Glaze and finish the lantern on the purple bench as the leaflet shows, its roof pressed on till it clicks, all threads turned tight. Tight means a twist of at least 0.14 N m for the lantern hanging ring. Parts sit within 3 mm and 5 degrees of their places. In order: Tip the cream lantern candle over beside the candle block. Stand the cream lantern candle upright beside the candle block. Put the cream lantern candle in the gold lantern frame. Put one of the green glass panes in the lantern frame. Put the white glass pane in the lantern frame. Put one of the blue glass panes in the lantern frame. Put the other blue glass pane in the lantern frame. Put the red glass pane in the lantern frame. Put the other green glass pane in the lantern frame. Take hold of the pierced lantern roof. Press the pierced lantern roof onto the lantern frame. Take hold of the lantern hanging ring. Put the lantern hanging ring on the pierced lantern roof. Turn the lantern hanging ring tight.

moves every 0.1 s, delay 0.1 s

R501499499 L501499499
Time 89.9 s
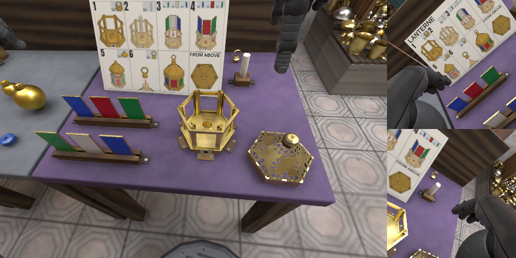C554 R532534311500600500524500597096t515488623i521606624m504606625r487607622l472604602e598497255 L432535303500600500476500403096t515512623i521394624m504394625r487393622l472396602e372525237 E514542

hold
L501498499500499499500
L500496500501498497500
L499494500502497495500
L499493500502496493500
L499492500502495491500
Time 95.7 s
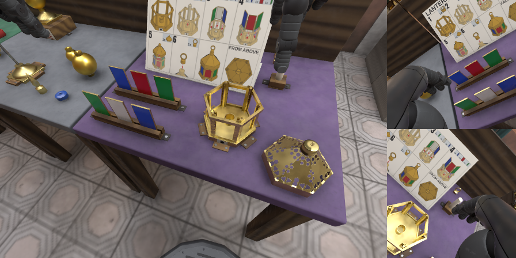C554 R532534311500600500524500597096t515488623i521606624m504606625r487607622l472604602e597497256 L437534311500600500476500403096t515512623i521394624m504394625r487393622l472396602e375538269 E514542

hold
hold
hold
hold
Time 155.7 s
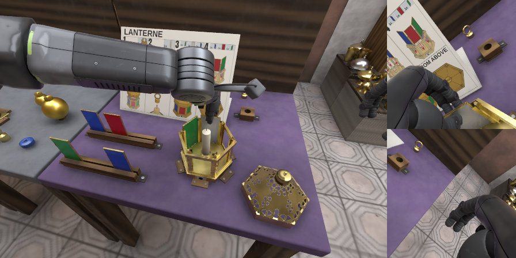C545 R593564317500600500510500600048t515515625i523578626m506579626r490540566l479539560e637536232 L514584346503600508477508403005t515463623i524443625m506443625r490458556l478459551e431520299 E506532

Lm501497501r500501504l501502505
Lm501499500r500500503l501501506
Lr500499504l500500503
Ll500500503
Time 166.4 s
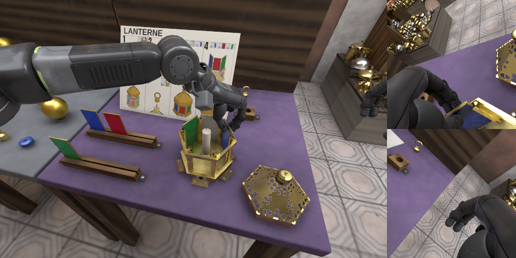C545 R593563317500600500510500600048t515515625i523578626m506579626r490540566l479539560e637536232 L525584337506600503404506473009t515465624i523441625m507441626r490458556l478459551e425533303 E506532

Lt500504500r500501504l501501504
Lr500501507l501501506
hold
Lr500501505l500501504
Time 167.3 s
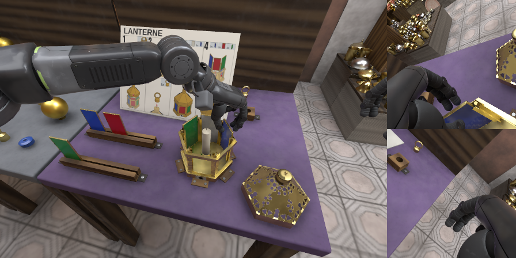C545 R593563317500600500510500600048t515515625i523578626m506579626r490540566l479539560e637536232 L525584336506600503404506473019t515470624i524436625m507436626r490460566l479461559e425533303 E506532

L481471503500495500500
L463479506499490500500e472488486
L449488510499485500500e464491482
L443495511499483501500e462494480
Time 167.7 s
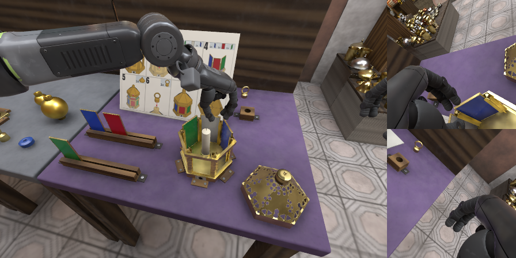C545 R593563317500600500510500600048t515515625i523578626m506579626r490540566l479539560e637536232 L515575339505600503407506464019t515470624i524436625m507436626r490460566l479461559e420529300 E506532

L441500512499483501500e462499479
L441499512499483501500e463502478
L441501512499483501500e465504477
L441500512499483501500e468505477
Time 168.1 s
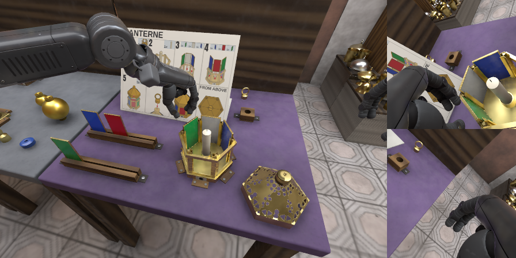C545 R593564317500600500510500600048t515515625i523578626m506579626r490540566l479539560e637536232 L493575344504600503418505443019t515470624i524436625m507436626r490460566l479461559e404529291 E506532

L440500512499483501500e470505476
L441498511499483501500e473504476
L441499511499483501500
L442499512499483501500
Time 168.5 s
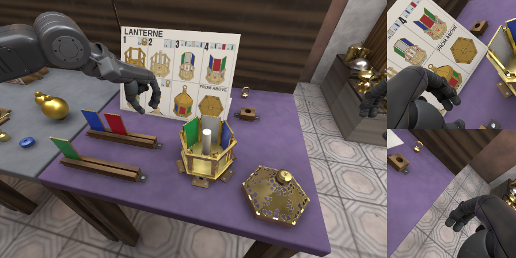C545 R593564317500600500510500600048t515515625i523578626m506579626r490540566l479539560e637536232 L469575349503600502434504425019t515470624i524436625m507436626r490460566l479461559e392531281 E506532

L443501512499483501500
L442500512499482501500e483506480
L442500512499483501500e486504482
L443499512499483501500
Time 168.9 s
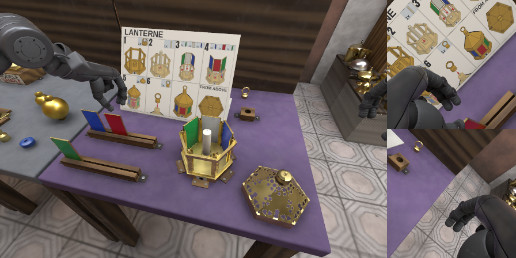C545 R593564317500600500510500600048t515515625i523578626m506579626r490540566l479539560e638536232 L446576354502600501454502411019t515471624i524436625m507436626r490460566l479461559e384534273 E506532

L445501511499484501500
L452503509500486501500
L468509506500490501500
L484513503
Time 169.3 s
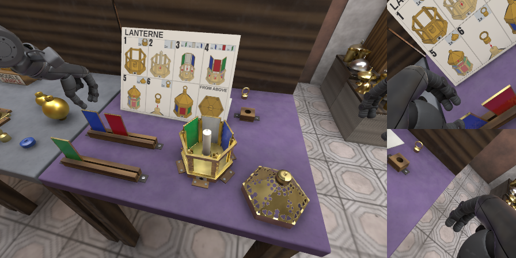C545 R594564317500600500510500600048t515515625i523578626m506579626r490540566l479539560e638536232 L425577358501600501473501404019t515471624i524436625m507436626r490460566l479461559e379537267 E506532

L495510500
hold
hold
L501498499
hold
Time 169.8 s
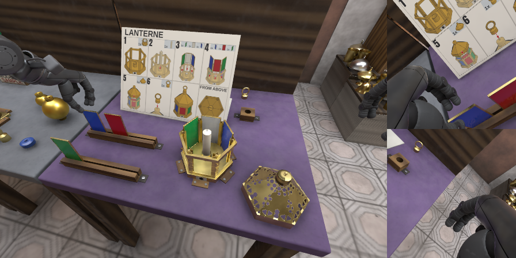C545 R593564317500600500510500600048t515515625i523578626m506579626r490540566l479539560e638536232 L422580359500600500476500403019t515471624i524436625m507436626r490460566l479461559e378539266 E506532

hold
hold
L502499499
hold
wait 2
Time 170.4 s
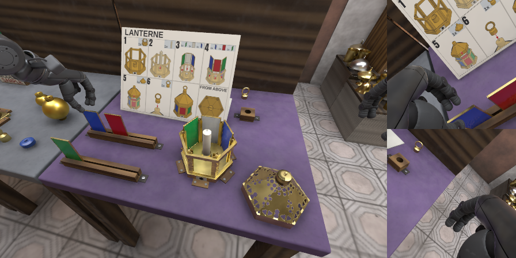C545 R593564317500600500510500600048t515515625i523578626m506579626r490540566l479539560e638536232 L423580359500600500475500403019t515470624i524436625m507436626r490460566l479461559e379539267 E506532

L500507501t500497500i500503500m499504500
L500515503t500495500i500505500m499506500
L499519502i500505500m500506500
L499515500t500495500i500506500m500506500
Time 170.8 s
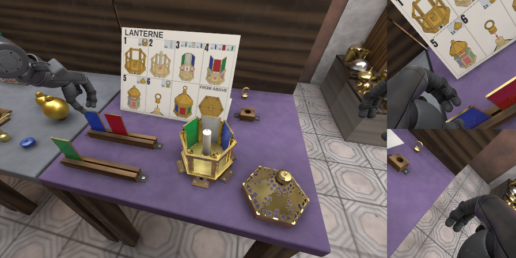C545 R593564317500600500510500600048t515515625i523578626m506579626r490540566l479539560e638536232 L423585360500600500475500403012t515467624i524440626m506441626r490460566l479461559e379540268 E506532

L500508498t500496500i500506500m500506500
Lt500496500i500506500m500506500
Lt500496500i500506500m500505500
Lt500493498i499504499m500504498
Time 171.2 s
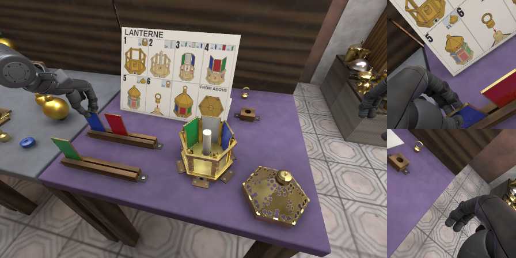C545 R593564317500600500510500600048t515515625i523578626m506579626r490540566l479539560e638536232 L423588360500600500475500403003t515463625i524446626m506446626r490460566l479461559e378541267 E506532

Lt502477490i497511495m499511493r500500498l500500498
Lt505463479i495517490m498518488r500500497
Lt506460476i495520489m498520487l501500497
Lt506460476i494521489m497521487r500500497
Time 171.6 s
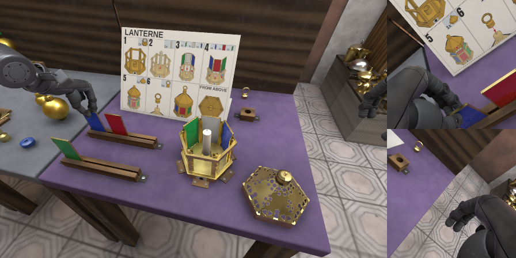C545 R593564317500600500510500600048t515515625i523578626m506579626r490540566l479539560e638536232 L423588360500600500475500403000t515461624i524448625m507448625r490459564l478461558e378541267 E506532

Li493520490r500500497l501499498
L500492499i494521489l501499498e502494500
L500480499r500500497l500500498
L500465499500502500500l500500498
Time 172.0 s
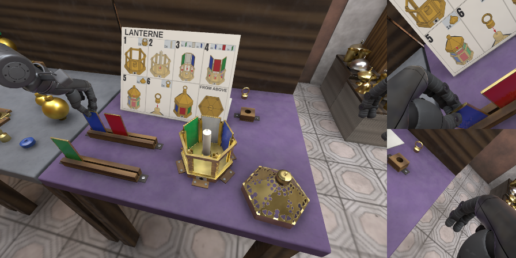C545 R593564317500600500510500600048t515515625i523578626m506579626r490540566l479539560e638536232 L423587360500600500475500403000t515460624i523448625m507448625r490460561l479460555e378540267 E506532

L500452499500507500500r499499497l500500498
L500444499500512500500
L501441499500515499500l500499498e509482506
L509446495501517499500
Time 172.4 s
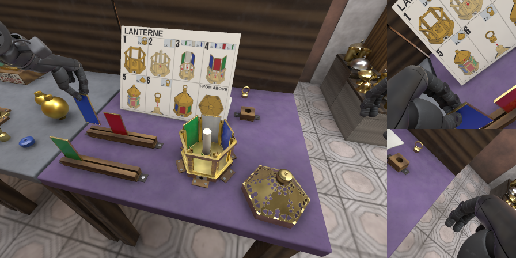C545 R593563317500600500510500600048t515515625i523578626m506579626r490540566l479539560e638536232 L423570359500600501467501405000t515460624i524448625m507448625r490459558l479460553e380536267 E506532

L524457489501518499500m497521486r500499499
L538473483501519499500
L548487480501518499500
L552497477501517499500r500499499l500499499e505495504
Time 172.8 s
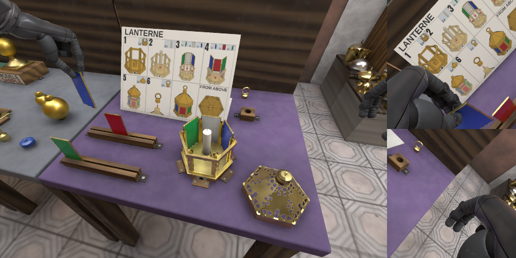C545 R593564317500600500510500599048t515515625i523578626m506579626r490540566l479539560e638536232 L431553356502600502445502416000t515460624i524448625m507448625r490458557l478459551e383531270 E506532

L554500476501516499500e507493506
L555500476501516498500e509494509
L555500476501517498500e511495512
L554501476501517498500
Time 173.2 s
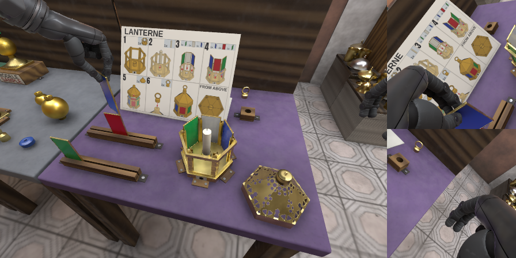C545 R593563317500600500510500600048t515515625i523578626m506579626r490540566l479539560e638536232 L453552347504600503427504431000t515460624i524448625m506448625r490457556l478458551e386528273 E506532

L554500477501517499500
L554501477501516499500
L555500476501516498500e521492518
L553500476501516498500e523492518
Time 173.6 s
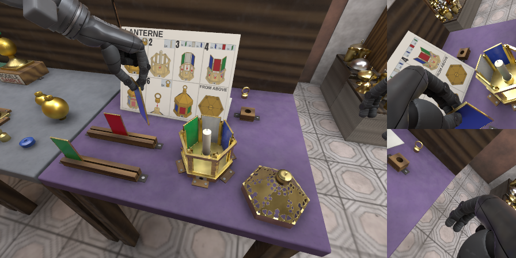C545 R593564317500600500510500600048t515515625i523578626m506579626r490540566l479539560e637536232 L477553337506600503412506452000t515460624i524448625m506448625r490457556l478458551e394526281 E506532

L549500478501515498500e524493518
L538504483500512499500e520496515
L524507489500508499500e512500510
L511509494500504499500
